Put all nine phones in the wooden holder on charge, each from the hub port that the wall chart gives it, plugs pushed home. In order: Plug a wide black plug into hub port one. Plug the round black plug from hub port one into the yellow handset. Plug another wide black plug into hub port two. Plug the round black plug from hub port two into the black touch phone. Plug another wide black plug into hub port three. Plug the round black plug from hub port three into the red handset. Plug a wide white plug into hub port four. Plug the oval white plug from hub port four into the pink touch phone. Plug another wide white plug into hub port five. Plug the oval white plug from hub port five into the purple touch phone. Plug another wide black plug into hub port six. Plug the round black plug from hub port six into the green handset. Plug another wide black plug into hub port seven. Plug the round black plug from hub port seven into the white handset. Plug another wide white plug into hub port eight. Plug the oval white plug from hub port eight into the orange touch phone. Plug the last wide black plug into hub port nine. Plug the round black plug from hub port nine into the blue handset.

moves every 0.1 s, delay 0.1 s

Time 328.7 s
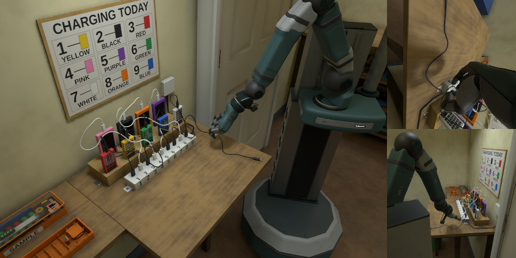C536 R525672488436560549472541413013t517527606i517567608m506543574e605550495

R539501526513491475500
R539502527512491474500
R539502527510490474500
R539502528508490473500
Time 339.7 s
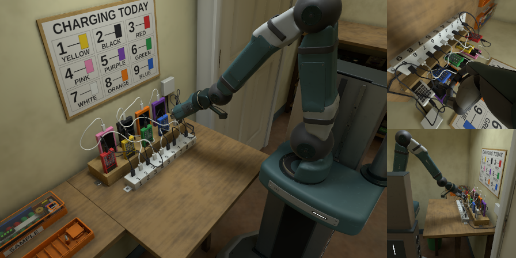C536 R490644479477543587411527463000t518534606i520553608m506545563e572541416

R469496510503502521500
R475503511502501514500
R482508509
R488508507500500502500t501504497i501493495
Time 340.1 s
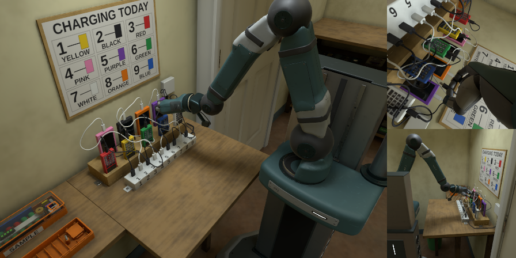C536 R477641484469531590406501467000t518534606i520553608m506545563e559546423

R494505504t500501498i500495497m500500499
Rt500500499
Rm500499500
Ri501496498
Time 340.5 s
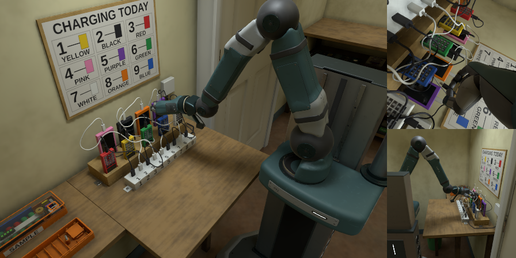C536 R473644486468531590406499467001t519534606i519553608m507545562e555548426

Rm500500501
hold
hold
hold
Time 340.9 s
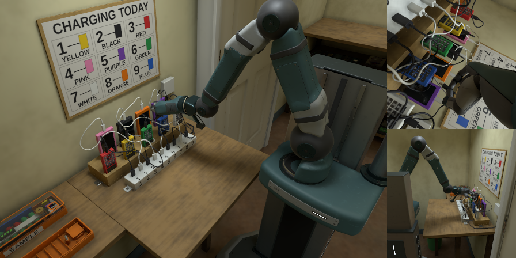C536 R473644486468531590406499467001t519533606i519553608m507545563e555548426

hold
R500504498506498501500
R500508496511497502500
R500510497508498501500t500502498
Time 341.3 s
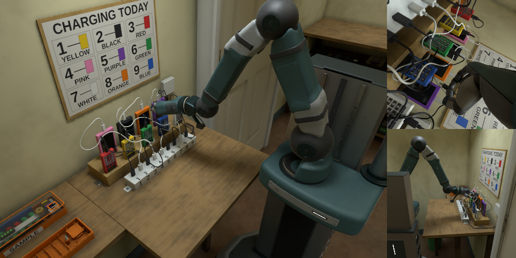C536 R473644486467528590406499466001t519533606i519553608m507545563e554549426

R500508499t500501499
R500504499
hold
hold
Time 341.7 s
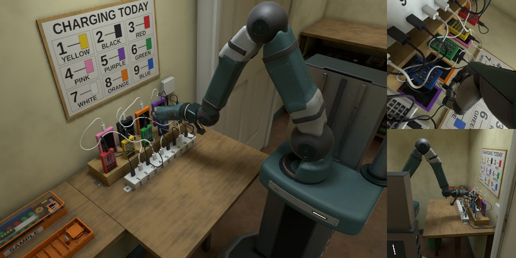C536 R473647485465521591407501464001t519533606i519553608m507545563e550551429

R500500500
hold
R500502500500500501500
R500504500
R500505501
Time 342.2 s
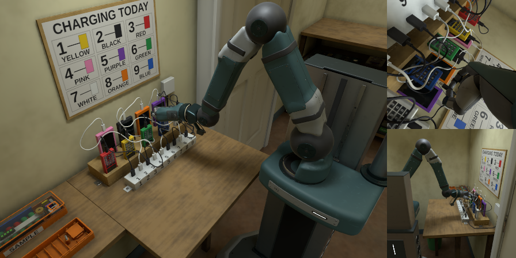C536 R473648485465521591407500464001t519533606i519553608m507545563e549552429

R500505501
R500505500
R500504500
R500503500t500502498
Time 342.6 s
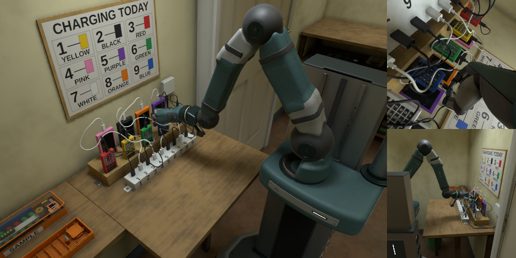C536 R473649485465521591406500465001t518533606i519553608m507545563e548553430

Rt500503498i501495497
Rt500504498
Ri501493496
Rt500507496i501490494
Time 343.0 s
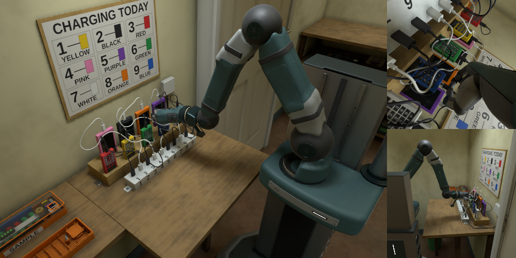C536 R473650485465521591406500465000t518534606i519553608m507545563e547553430

Rt501513492i503485489m500500501
R501502499t502517489i504481485
R501505499i502481485m500500499
R501507500t503519488i504479484m500500499
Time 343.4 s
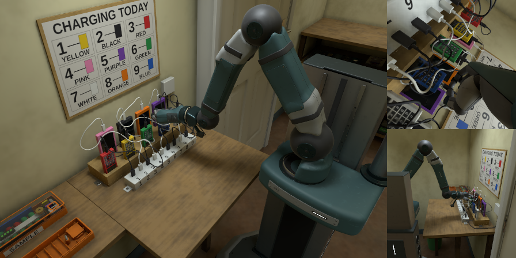C536 R473650485465521591406500465000t517534606i520553608m506545564e547553430

R500509501
R501511501
R501510501
R501508501499500499500
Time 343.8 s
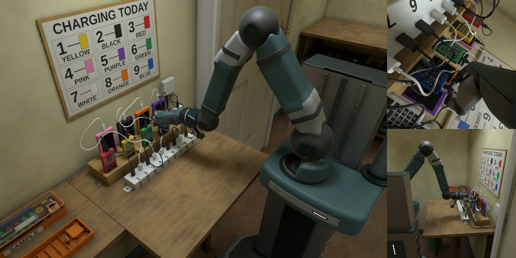C536 R473652485465521592406500465000t516535606i519553609m507545563e545555431

R501505501
hold
hold
R501503500t502510495i502488493
R501502500t500499500i500499500
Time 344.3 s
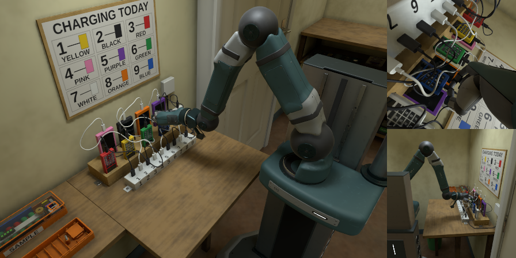C536 R473652485466521591406500465000t516535606i519553609m507545563e545555431

R500501501t500498500i500502500
Rt500496500i499504500
Rt500491501i498512499m500499503
Rt501492501i499512498m500499507
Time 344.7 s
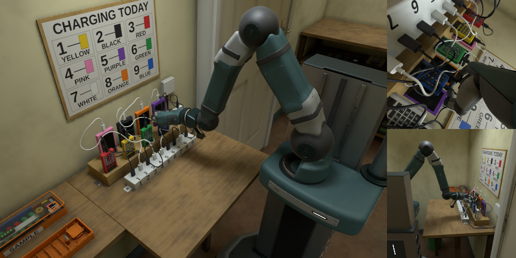C536 R473652486466522591406500465002t516533606i519555609m507545563e546555431

Rt501499500i499507499m500498507
Rt501503499i500501499m500499507
R501500498t500497499i499506500m500500505
R503498493500499500500t498485505i497518507
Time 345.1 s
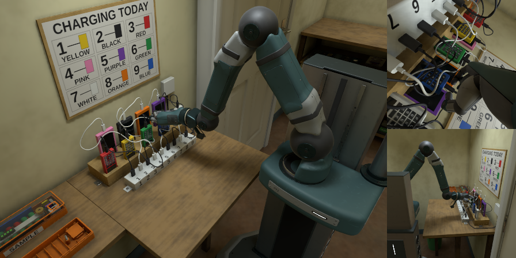C536 R473652486466522591406500465011t517528607i518565608m507543571e546555431

R506494487500498500500t499481514i498524518
R511488483499498498500t500479517i499518516
R516481482497498494500t500487512
R520469482493499489500t501494505i500501502
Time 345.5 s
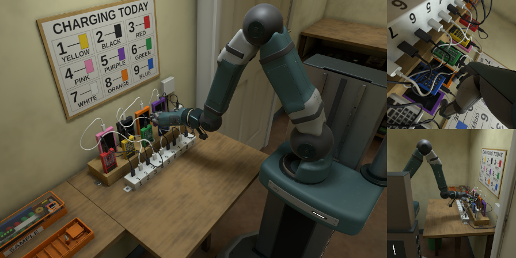C536 R476650481464522591407501463042t516510619i515590624m507544574e549552428

R524459482490499484500t500500501
R527451483488500479500t501499500
R527448485486500477500t499499500
R524450487486501478500i500500499
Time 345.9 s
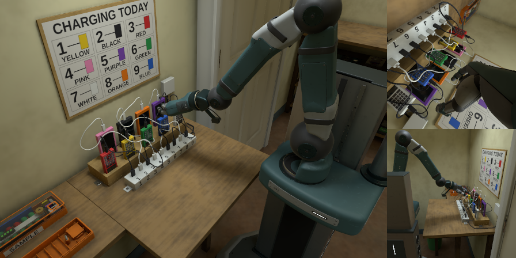C536 R486635473470540586410516461048t517504624i515591626m507544574e577540411

R521457489488501480500
R516467492491500484500t499500500
R511476494493500489500
R505487497496501494500
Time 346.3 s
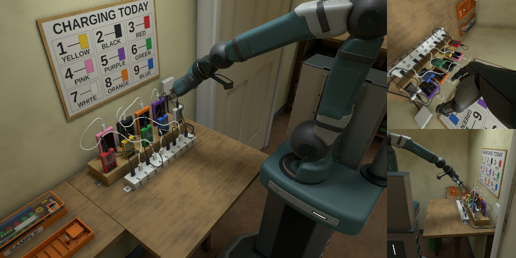C536 R495618468484560578417534457049t516503624i515590625m507544574e596540400

R502495500
hold
hold
hold
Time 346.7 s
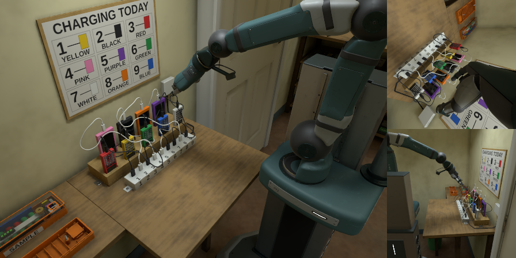C536 R497615467487564576418537456049t515503624i515591625m507544574e598540400

hold
hold
hold
hold
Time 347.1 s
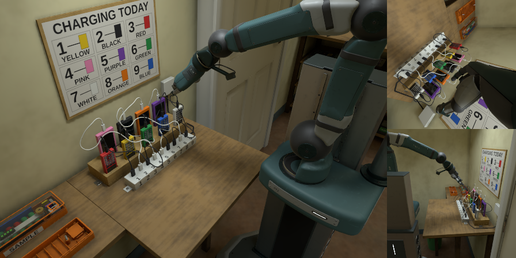C536 R497615467488564576418537456049t515503624i515591625m507544574e598540400

hold
hold
hold
hold
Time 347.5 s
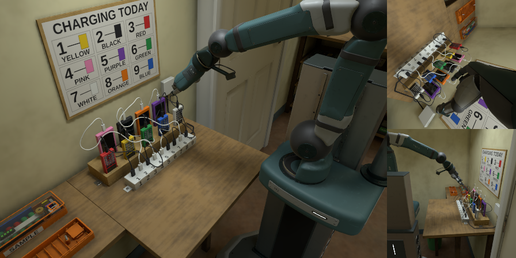C536 R497615467488564576418537456049t515503624i515591625m507544574e597540400

done
